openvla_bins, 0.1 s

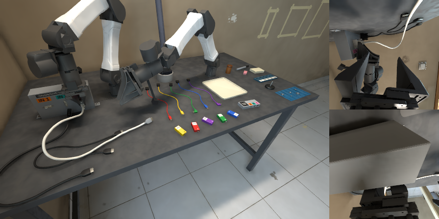R -336 -27 627, 8 88 47, 90 -26 34, 14. L -163 -36 578, -83 53 -19, 39 30 -87, 75. Camera 437, 3 -78 -62

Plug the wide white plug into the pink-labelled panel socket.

127 127 130 129 127 129 13 128 128 128 128 128 128 255
